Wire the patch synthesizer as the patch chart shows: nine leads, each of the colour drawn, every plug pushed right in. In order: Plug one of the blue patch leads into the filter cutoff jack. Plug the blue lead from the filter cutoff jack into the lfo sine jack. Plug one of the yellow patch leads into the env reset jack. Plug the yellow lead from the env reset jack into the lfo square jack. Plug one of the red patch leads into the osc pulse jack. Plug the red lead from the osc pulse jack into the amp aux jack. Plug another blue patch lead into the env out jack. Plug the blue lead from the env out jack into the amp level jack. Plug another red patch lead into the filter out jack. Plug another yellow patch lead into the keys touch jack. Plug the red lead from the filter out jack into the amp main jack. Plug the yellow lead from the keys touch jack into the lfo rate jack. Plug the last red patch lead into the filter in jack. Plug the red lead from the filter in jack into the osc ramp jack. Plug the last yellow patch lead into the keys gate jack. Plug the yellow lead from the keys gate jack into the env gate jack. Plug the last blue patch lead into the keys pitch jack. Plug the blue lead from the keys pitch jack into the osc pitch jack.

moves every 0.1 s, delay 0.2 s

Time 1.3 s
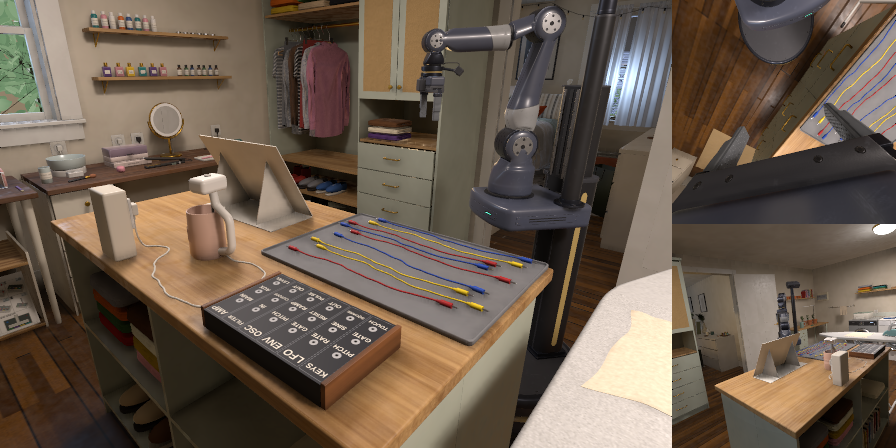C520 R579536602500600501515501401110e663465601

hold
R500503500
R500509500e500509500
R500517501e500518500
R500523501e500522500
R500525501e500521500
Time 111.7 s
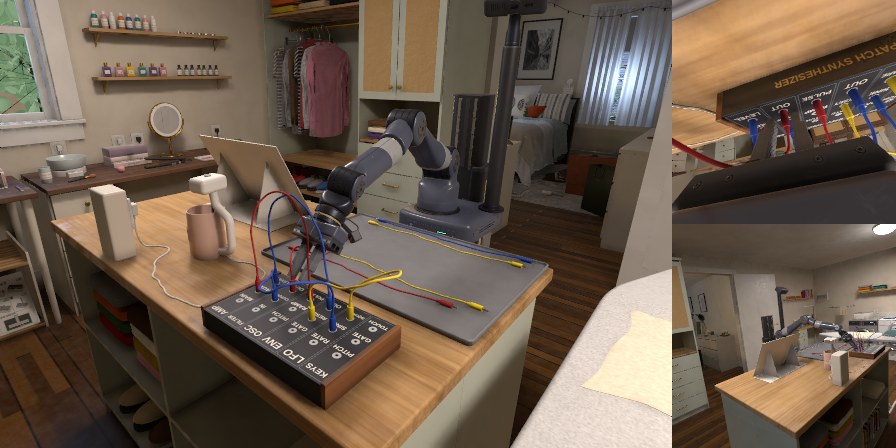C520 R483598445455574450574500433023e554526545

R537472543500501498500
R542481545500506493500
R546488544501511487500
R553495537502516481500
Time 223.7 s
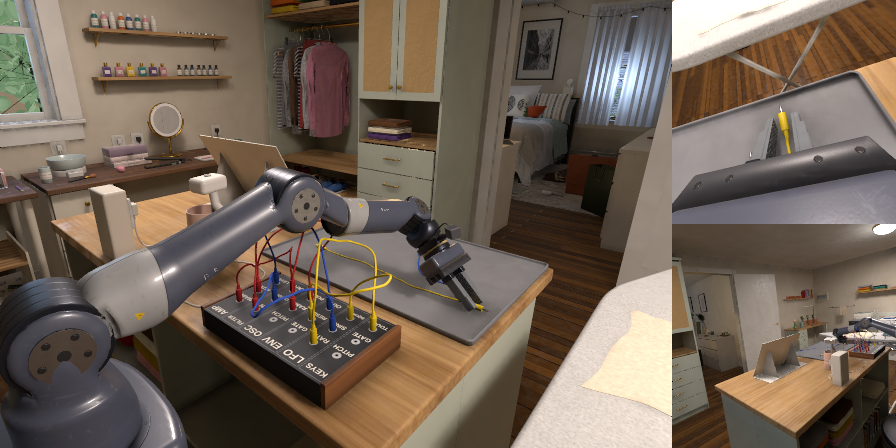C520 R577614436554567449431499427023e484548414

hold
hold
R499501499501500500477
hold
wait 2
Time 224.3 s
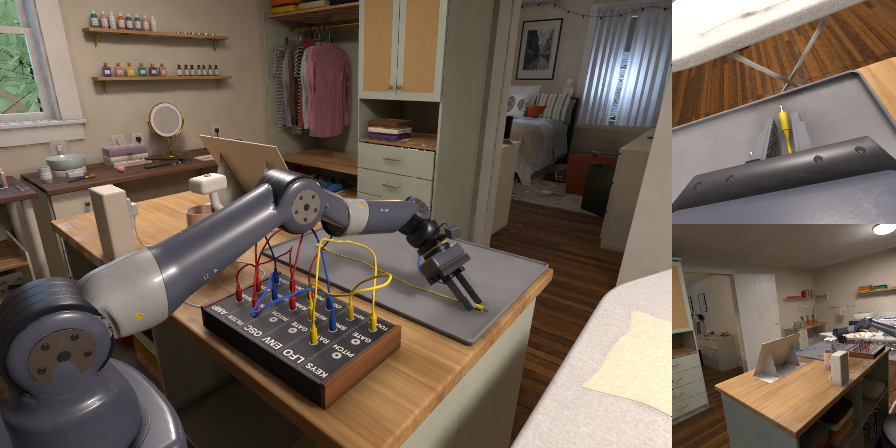C520 R577614436554567449431500427015e484548414

hold
hold
R498494498
R496481496502501501500
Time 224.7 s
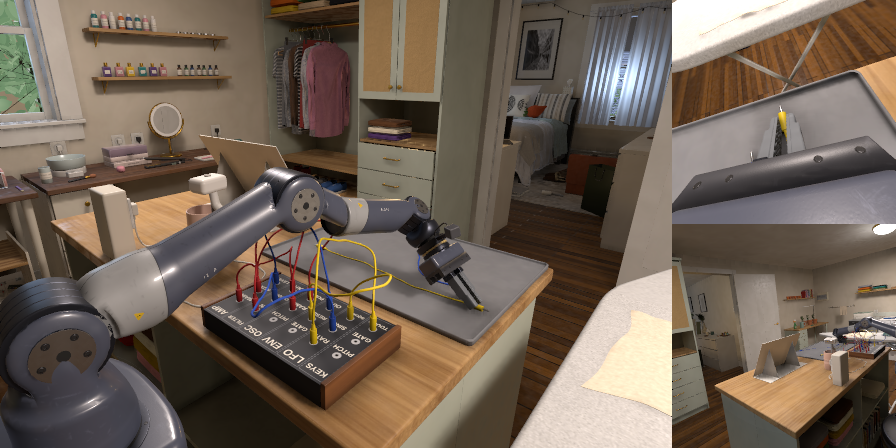C520 R577614436554567449431500427010e484548414

R493465492508503504500
R491456488517507508500
R489453483523510511500
R488453479526510512500
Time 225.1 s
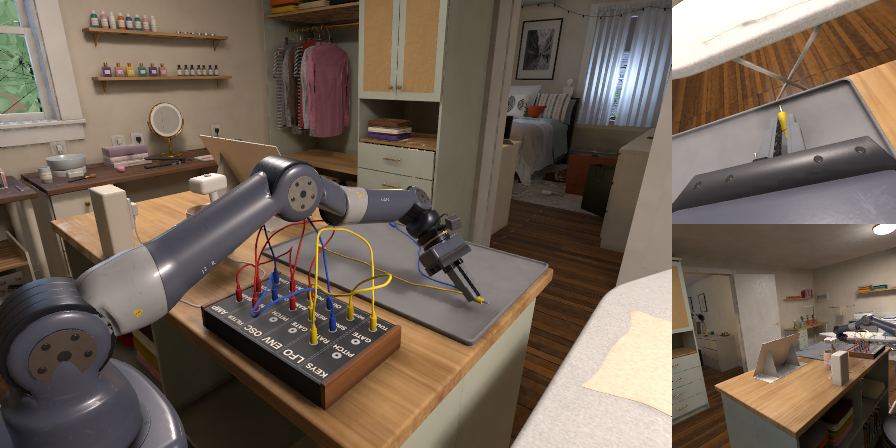C520 R575604434550573453429503430010e482535409

R488453475527510513500
R487455473527511513500
R486463471527511513500
R485473469527511513500
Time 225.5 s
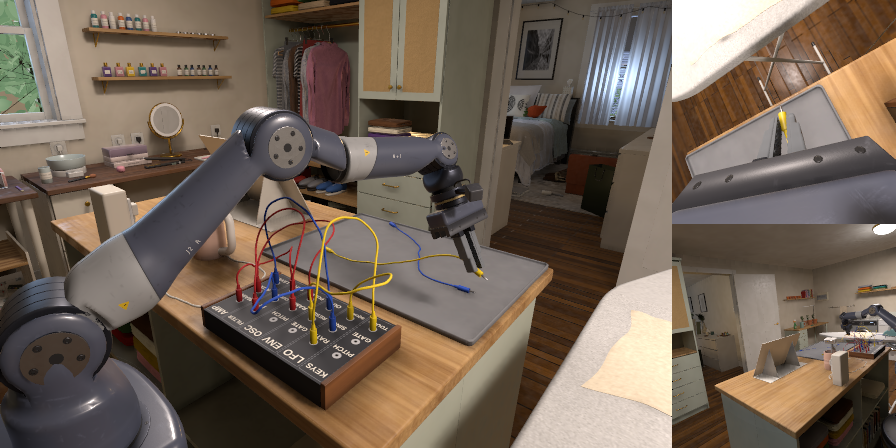C520 R570584425530593479417514445011e480516392

R484489466527511513500
R483507464526511512500
R480519463527510512500
R475525463527510513500
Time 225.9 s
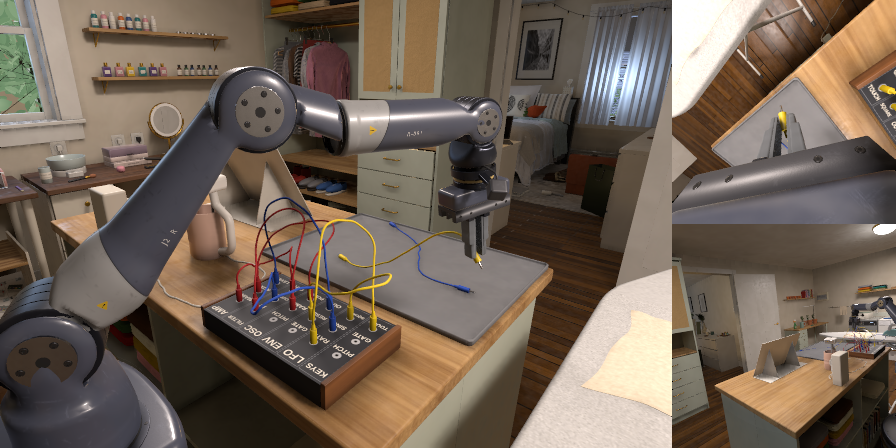C520 R564576411511598514407515466011e477506374

R469524465527511513500
R463520467526511512500
R457515468522509510500
R452513468515506506500
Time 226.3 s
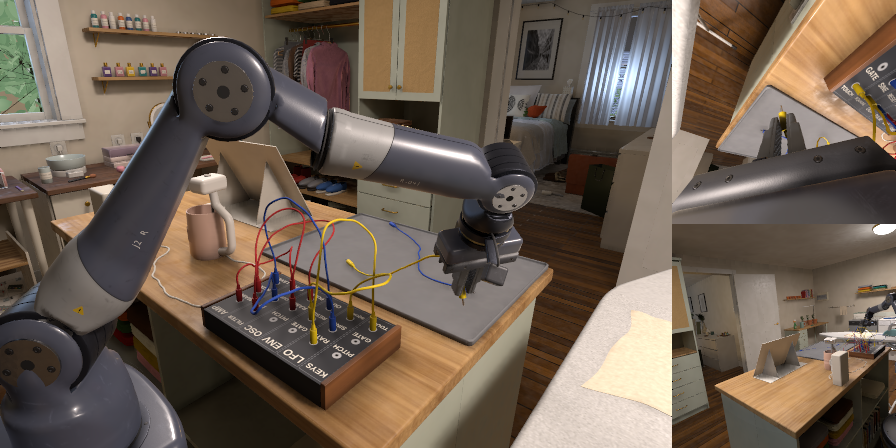C520 R552587396499586551401507487011e474501359

R448513472508503504500
R445512481
R449511499
R458509521
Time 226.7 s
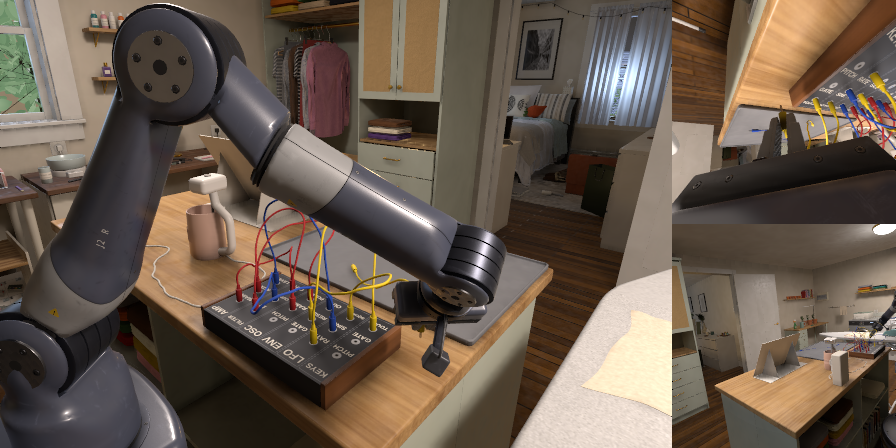C520 R531593383498574567400500496011e465495351

R468507531
R478505527
R486504517
hold
